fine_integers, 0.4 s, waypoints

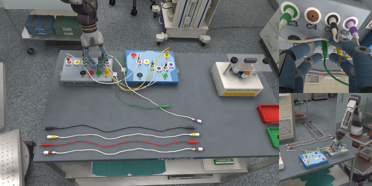R 786 41 82, 0 -37 -93, 100 -6 3, 12, tips 18 -14 147, 18 14 146, -18 14 146, -18 -15 147. Base. Camera 705 -570 767, 25 49 -84, 93 -35 8
78620,4116,8193,20765,19394,-3654,1248,1842,-1426,14652,1842,1422,14642,-1842,1441,14643,-1842,-1476,14670,0,0,0

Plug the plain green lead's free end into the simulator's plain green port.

80352,4719,14522,22050,17877,188,1231,1842,-1466,14625,1842,1438,14641,-1842,1477,14669,-1842,-1476,14650,6,-1,0
